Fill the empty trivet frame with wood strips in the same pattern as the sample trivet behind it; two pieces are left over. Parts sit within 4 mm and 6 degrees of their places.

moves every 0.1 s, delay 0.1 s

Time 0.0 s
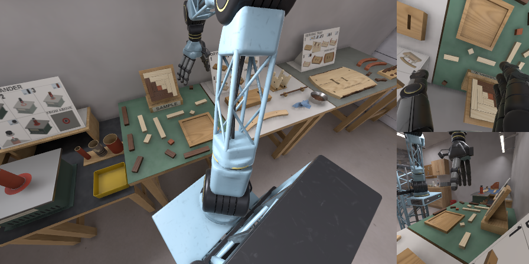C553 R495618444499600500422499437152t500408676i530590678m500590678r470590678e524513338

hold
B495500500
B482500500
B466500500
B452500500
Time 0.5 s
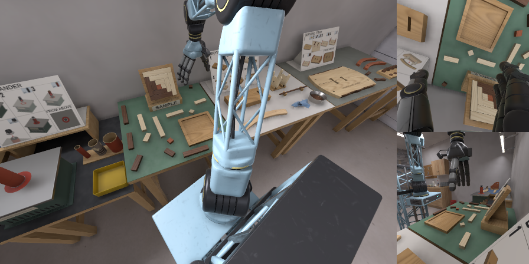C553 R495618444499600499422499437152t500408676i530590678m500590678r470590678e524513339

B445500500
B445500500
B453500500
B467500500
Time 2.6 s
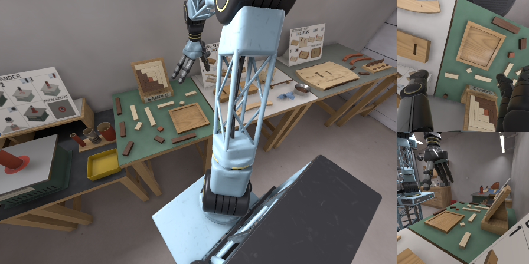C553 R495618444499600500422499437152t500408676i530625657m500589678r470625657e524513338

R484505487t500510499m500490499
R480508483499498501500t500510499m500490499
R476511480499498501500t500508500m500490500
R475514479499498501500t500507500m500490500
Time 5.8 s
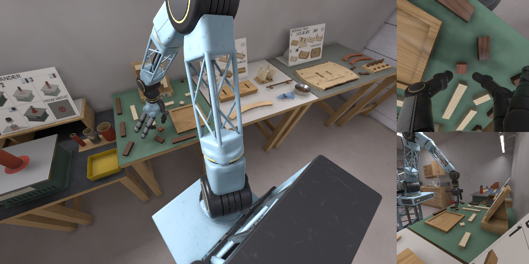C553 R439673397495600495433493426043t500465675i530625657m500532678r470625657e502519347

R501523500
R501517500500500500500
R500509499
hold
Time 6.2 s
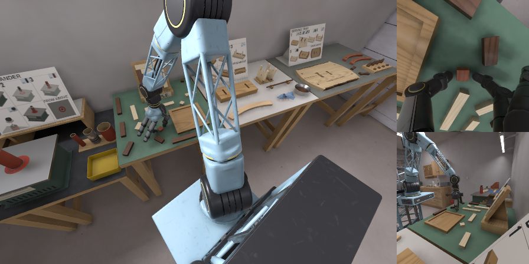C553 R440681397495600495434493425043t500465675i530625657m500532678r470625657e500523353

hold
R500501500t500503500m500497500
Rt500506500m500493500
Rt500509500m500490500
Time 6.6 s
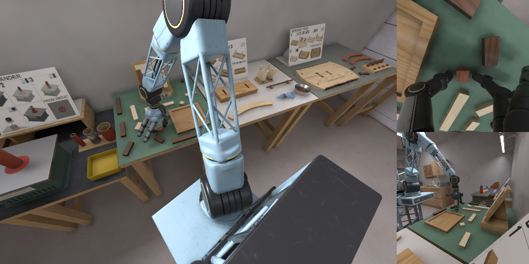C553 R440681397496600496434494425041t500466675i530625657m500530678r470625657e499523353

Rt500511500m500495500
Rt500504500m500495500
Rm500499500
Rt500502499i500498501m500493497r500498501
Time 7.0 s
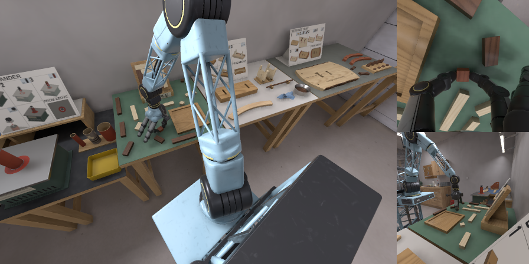C553 R440681397496600496434494425027t500474676i530625657m500524678r470625657e499523353

Rt500507498i500493506m500486495r500493506
Rt500510497i500493506m500482494r500493506
Ri500492506m500484495r500492506
R500498499t500511497i500492506r500492506
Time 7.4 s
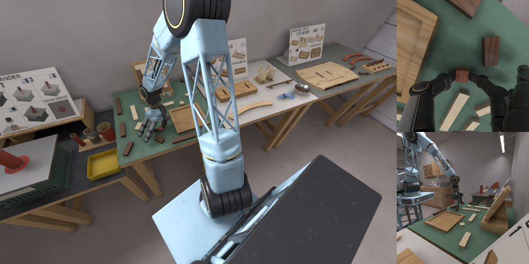C553 R440682397496600496434494425024t500473675i530618662m500521677r470618662e499523353

R500492499i500492506r500492506
R501484500i500492505r500492505
R502477501500498500500i500492505r500492505
R508476505500493500500i500492505r500492505
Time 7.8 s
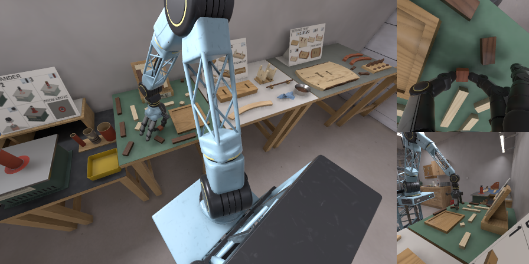C553 R440678397495600495434494425024t500474675i530608670m500521677r470608670e500522351

R518480510500486500500i500492505r500492505
R531487516500477499500
R541494522500468499500
R548499525500463499500
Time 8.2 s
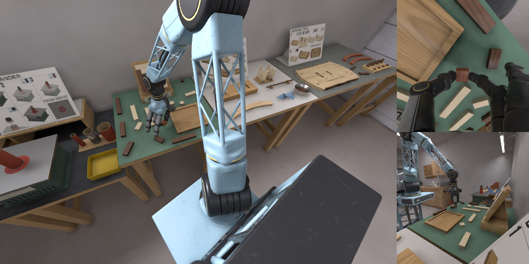C553 R448670402497600495454494412024t500474675i530600675m500521678r470600675e507519348

R552501527499461500500
R552502527499460500500
R549503526500462499500
R544505523500466499500
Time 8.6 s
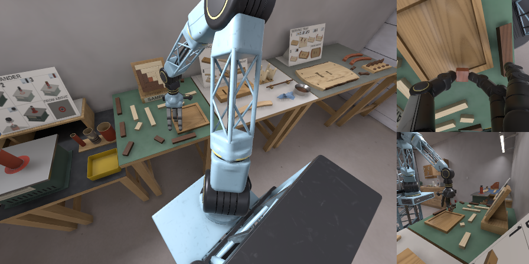C553 R468671412500600494507494400024t500474675i530599675m500521678r470599675e521521353

R532504516500475500500
R521503511499484500500
R509501505500492499500
R503500502
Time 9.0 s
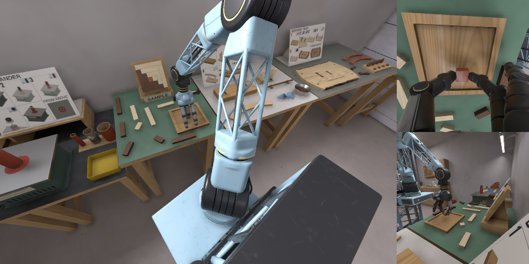C553 R480672419502600494538493408024t500474675i530599675m500521678r470599675e531524357

hold
hold
hold
R500504498501500501500
R500509497501499502500
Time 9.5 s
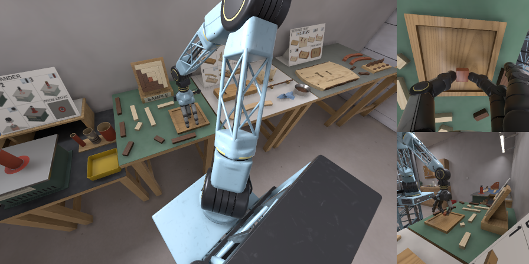C553 R481672419503600494539494408024t500474675i530599675m500521677r470599675e531524357

R501513498
R500514500
R500512500
R500508499
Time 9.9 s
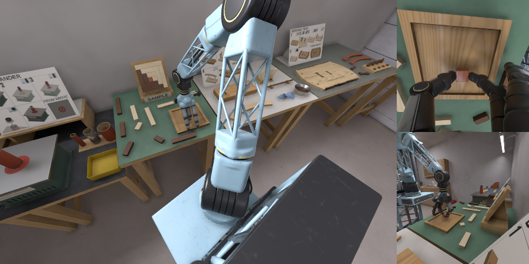C553 R481677418501600495540495408024t500474675i530599675m500521678r470599675e532525359

R500503500
hold
hold
R500500499
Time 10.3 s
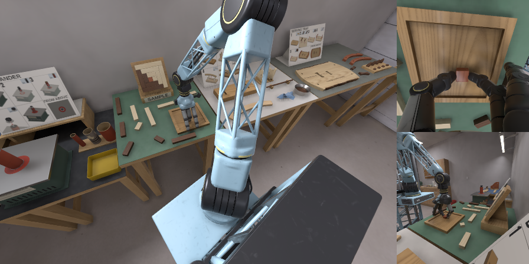C553 R481679418501600495540495408024t500474675i530599675m500521678r470599675e532526360

hold
Rt500506498m500492497
R500501500t500499500m500499500
Rm500501500
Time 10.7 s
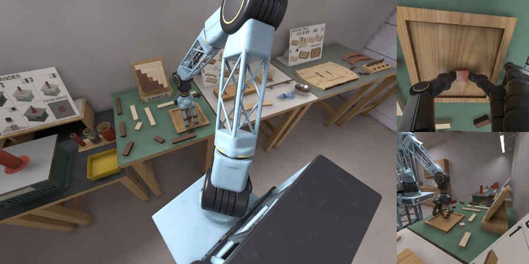C553 R481679418501600495540495408024t500474675i530599675m500521678r470599675e532526360

R500500500t500499500
R500499500t500499500
Rt500498500m500501500
R500499500t500495500i500502499m500505500r500502499
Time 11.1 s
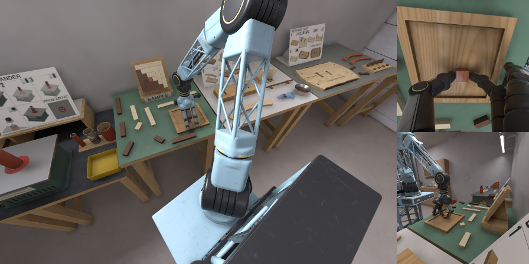C553 R481679418501600495540495408028t500472675i530599675m500523678r470599675e532526360

R500499500t500493500i500513492m500509500r500513492
Rt500495500i500519488m500507500r500519488
Rt500498500i500518487r500518487
Ri500511491m500501500r500511491
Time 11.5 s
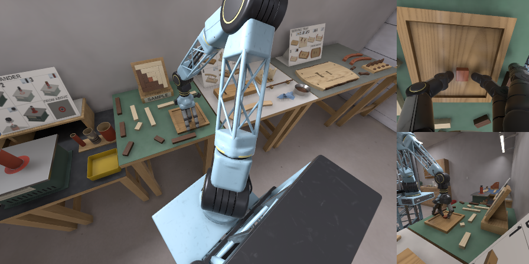C553 R481679418501600495540495408041t500466676i530610668m500531678r470610668e532526360

R500499500i500505496r500505496
R500495500i500509492r500509492
R500489500
R500481501500501500500i500505496r500505496
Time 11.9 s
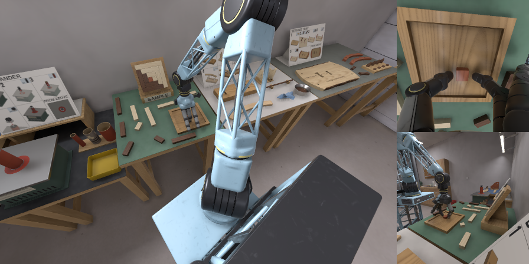C553 R481678418501600495540495408042t500466676i530620662m500532678r470620662e532526360

R499477504500503500500i500504496r500504496
R497479513500508501500i500502498r500502498
R494485523500514501500
R490492537500522502500
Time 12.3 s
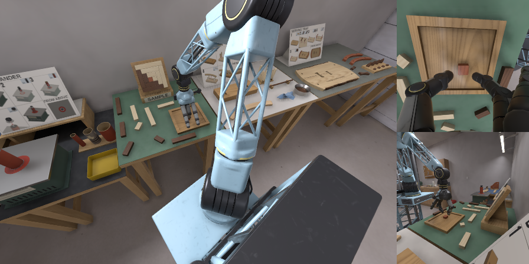C552 R480670420500600495535495406042t500466676i530624657m500532678r470624657e532523356

R487497548499528502500
R485501556499533503500
R484503558499535503500
R485503553499532503500
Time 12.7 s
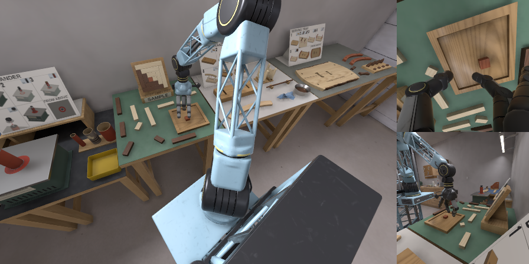C553 R475668438496600494499494400042t500466676i530625657m500532678r470625657e529530365

R488503544499527502500
R492504531500519502500
R494503519500511501500
R498501508501505501500
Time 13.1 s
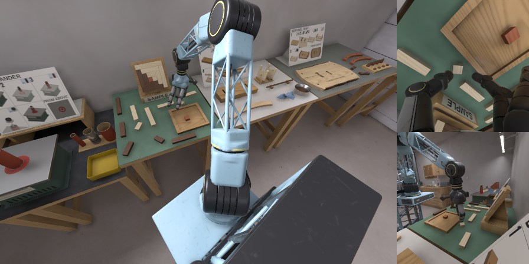C553 R470669456491599494462491408042t500466676i530625657m500532678r470625657e524539375

R499500503
R500500499501500500500
R500500500
hold
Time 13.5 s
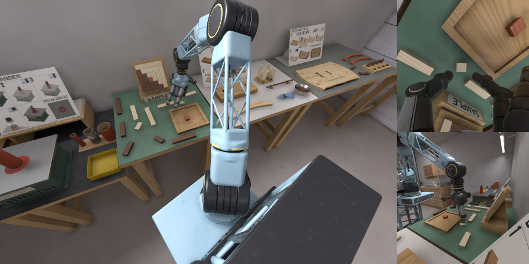C552 R469670458490599495458491410042t500466676i530625657m500532678r470625657e524540376

hold
hold
hold
R500505500
R499512500
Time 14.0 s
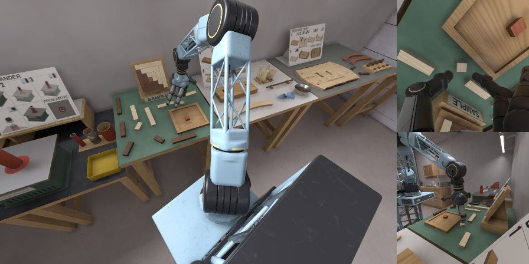C553 R469670458490599495458491410042t500466676i530625657m500532678r470625657e524540376

R499520500
R499524500
R500523500
R500517500
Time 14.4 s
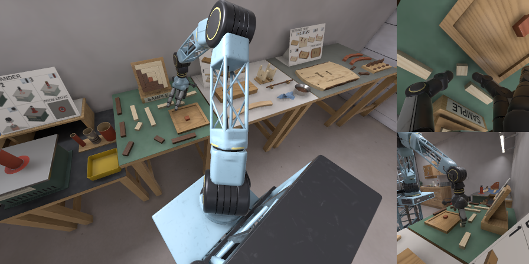C553 R469676458490599495458491410042t500466676i530625657m500532678r470625657e523543379

R501509499
hold
Rt500499500
hold
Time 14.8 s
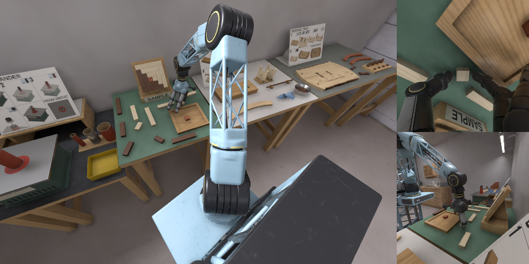C553 R469681458490599495458491410042t500466676i530625657m500532678r470625657e523545381

hold
Rt500503500m500497500
Rt500506500m500493500
Rt500510500m500490500
Rt500501500m500498500
Rt500504499i500497502m500493498r500497502
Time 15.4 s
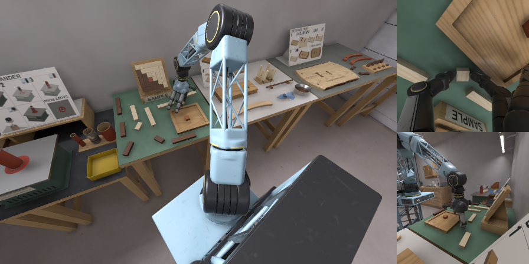C553 R469681458490599495458491410031t500471675i530625657m500525678r470625657e523545380

Rt500508498i500493506m500487496r500493506
Rt500512497i500493506m500482494r500493506
Ri500492506m500485495r500492506
R500497500t500511497i500492506m500485495r500492506
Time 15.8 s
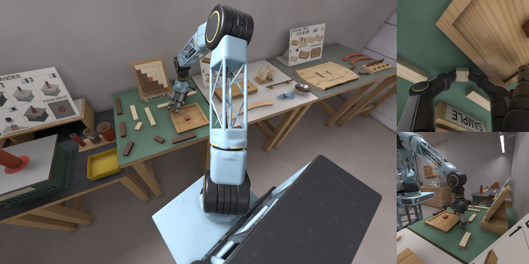C553 R469681458490599495458491410024t500474675i530619662m500521677r470619662e523545380

R500492500i500492506r500492506
R500484500i500492505r500492505
R501477498500499500500i500492505r500492505
R504476493500495500500i500492505r500492505
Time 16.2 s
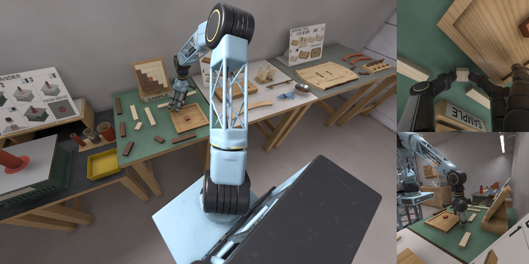C553 R469678458490599495458491410024t500474675i530609669m500522677r470609669e523543379

R508479484500489500500i500492505r500492505
R514487472500482499500
R520493461500475499500
R525499452499469499500
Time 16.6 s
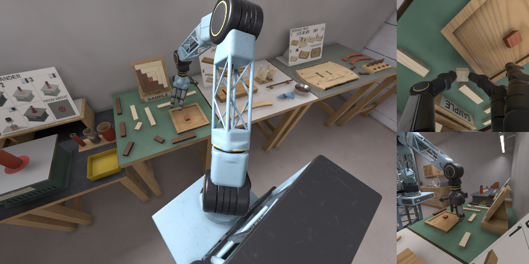C553 R472670452491599495471492405024t500474675i530600675m500522677r470600675e527537373

R528501448499465500500
R527503450498466500500
R524504455498470500500e529491483
R518505466498477500500e529498491
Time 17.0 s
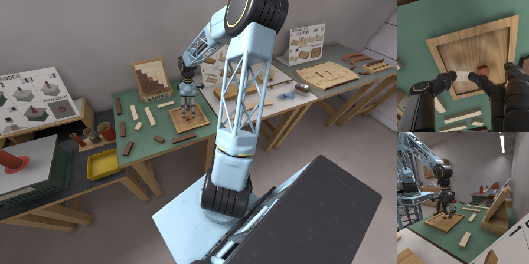C553 R483670433495600492516493402024t500474675i530599675m500522677r470599675e536529363

R513505478499485500500e525502496
R506503488499492500500e515503499
hold
hold
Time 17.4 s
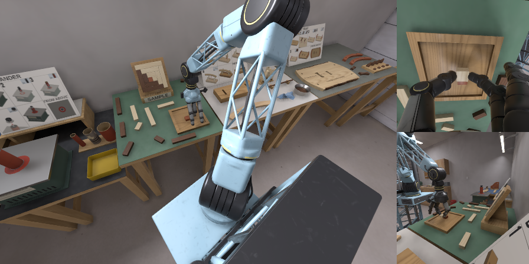C553 R488672422497599490539492408024t500474675i530599675m500522677r470599675e545529360

R500500500499500500500
hold
hold
hold
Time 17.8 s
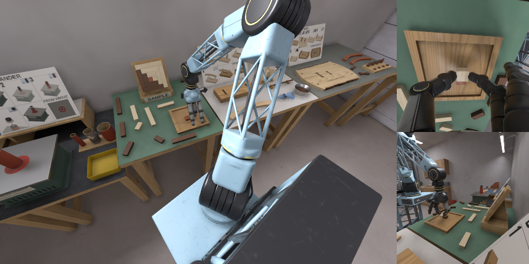C553 R489672422497599489540491409024t500474675i530599675m500522677r470599675e546529360

R500503499500500501500
R500507499e510506504
R501511499500499501500e513509508
R500512500e511510509
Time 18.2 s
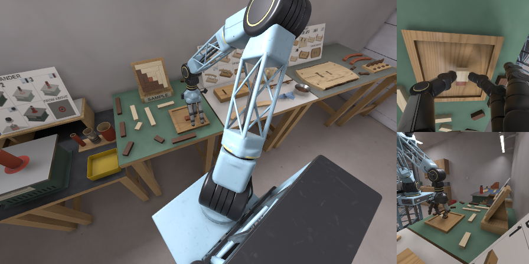C552 R489674422496599489540491409024t500474675i530599675m500522677r470599675e547530361

R499511500e508509509
R498509499e508509507
R498506499e508507505
R498504499e508506504
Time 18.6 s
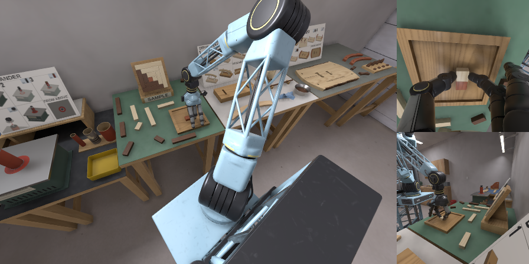C553 R488678422496599489540491409024t500474675i530599675m500522677r470599675e551534365

hold
hold
hold
R500501500t500508498m500488496
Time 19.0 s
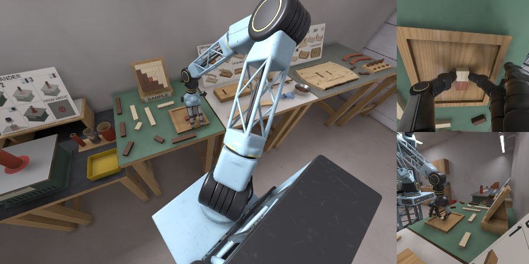C553 R488678421496599489540491409024t500474675i530599675m500522677r470599675e553536366

Rt500503499m500496499
Rt500499500m500501500
R500500500
Rt500498500
R500499500m500500499
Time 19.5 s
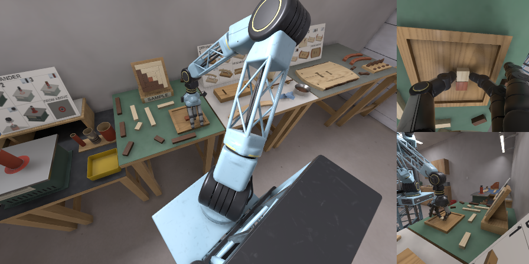C553 R488678421496599489540491409027t500474675i530599675m500524678r470599675e553536366

Rt500496500m500502500
Rt500492500i500509495m500508500r500509495
Rt500494500i500514491r500514491
Rt500497500i500518488r500518488
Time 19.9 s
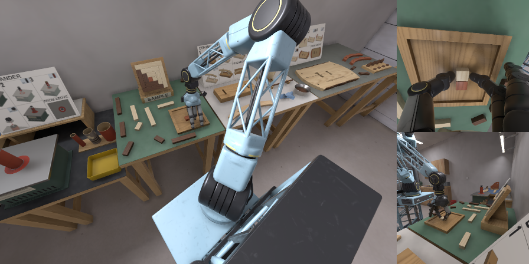C553 R488678421496599489540491409033t500470675i530601674m500526678r470601674e553535366

Ri500516488r500516488
R500497500t500496500i500512491m500504500r500512491
R500492500t500493500i500507494m500507500r500507494
R499485500t500490500m500510500
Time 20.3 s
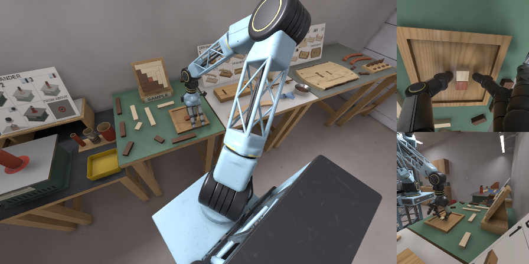C553 R488678421496599489540491409043t500466675i530621660m500532678r470621660e553535366

R497479499500501500500t500489500i500502498m500511500r500502498
R491478498500502500500t500490500m500509500
R481482495500504500500
R467488493501506499500
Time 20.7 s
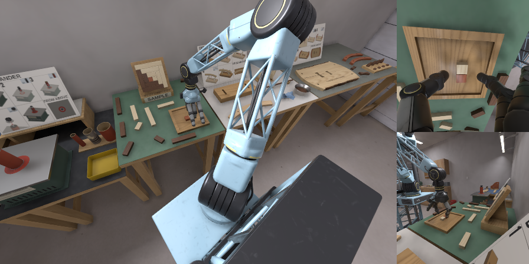C553 R486671421496599489539492408066t500455675i530624657m500544678r470624657e552532362

R452495489501509498500
R441499487501511498500
R436500486501512498500
R434499486501512499500
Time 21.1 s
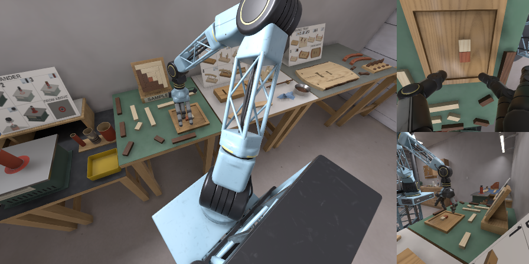C553 R469668417497600491528492404072t500451675i530625657m500547678r470625657e541529362

R433499485501513499500
R432500485502513499500
R433500485502513498500
R433500485502512499500
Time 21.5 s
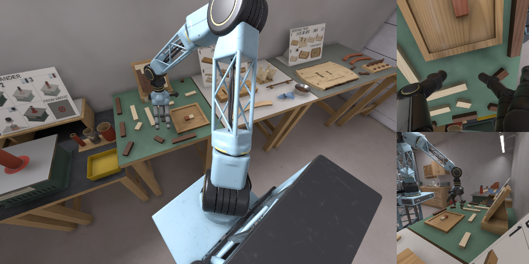C553 R443668411498600492510493401072t500451675i530625657m500547678r470625657e522530365

R434501485502512499500
R438502486502512499500
R445503487501510499500
R459503491501508500500
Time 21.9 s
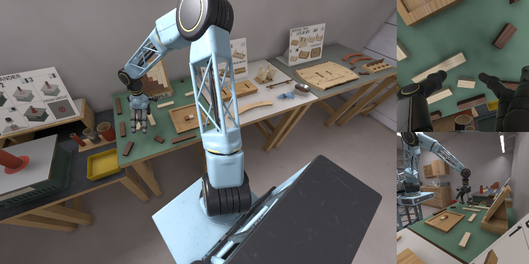C553 R417668405499600495493495400072t500451675i530625657m500547678r470625657e502533367

R474503494501505500500
R486502497
hold
R499500500500500501500
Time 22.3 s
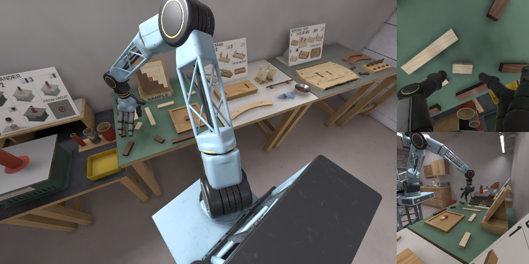C552 R404669402500600495484495401072t500451675i530625657m500547678r470625657e493536367

R500499500
hold
hold
hold
R500506500
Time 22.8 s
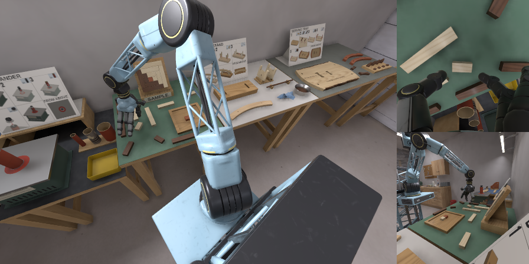C553 R404669402499600495484495401072t500451675i530625657m500547678r470625657e493536367

R500512500
R500520499500501500500
R500524499
R500523499
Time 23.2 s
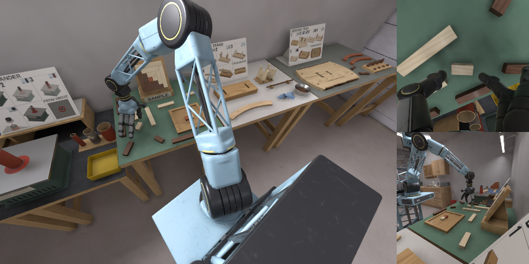C553 R404675402499600495484495401072t500451675i530625657m500547678r470625657e491538369

R501517500
R500509500
hold
hold
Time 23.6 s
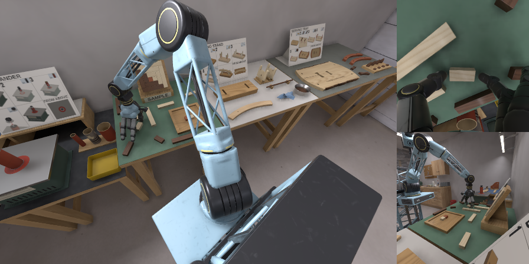C553 R404681402499600495483495402072t500451675i530625657m500547678r470625657e489541371

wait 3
Rt500504500m500497500
Rt500507500m500493500
Rt500510500m500490500
Rt500502500m500498500
